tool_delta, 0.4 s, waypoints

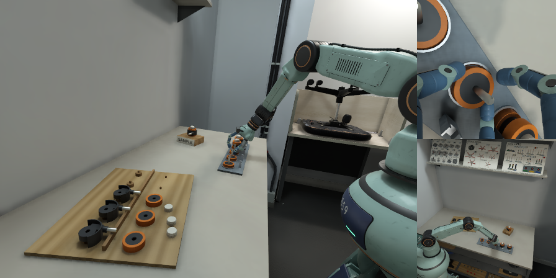R 161 351 1033, -52 85 12, -16 -24 96, 44, tips 0 -35 147, 18 10 143, -29 18 146. Base. Camera 391, 2 29 96, 100 -9 0

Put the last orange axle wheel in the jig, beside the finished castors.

R499500502500500500485t500505499i500500500m505495498 B500500500
